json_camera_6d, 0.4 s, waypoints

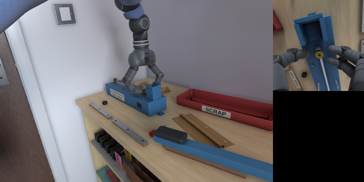R 35 -1 753, 9 93 35, -94 20 -28, 44, tips 0 -34 159, 15 32 160, -15 32 160. Camera 339, -10 -93 -35
{"arm": {"position": [0.035, -0.001, 0.753], "rotation": [0.328, 0.299, -0.896, -0.940, 0.195, -0.279], "gripper": 0.044, "thumb": [0.000, -0.034, 0.159], "index": [0.015, 0.032, 0.160], "middle": [-0.015, 0.032, 0.160]}}

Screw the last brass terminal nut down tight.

{"arm": {"position": [0.039, -0.012, 0.768], "rotation": [0.577, 0.228, -0.784, -0.811, 0.275, -0.516], "gripper": 0.044, "thumb": [0.000, -0.034, 0.159], "index": [0.015, 0.033, 0.160], "middle": [-0.015, 0.033, 0.160]}}
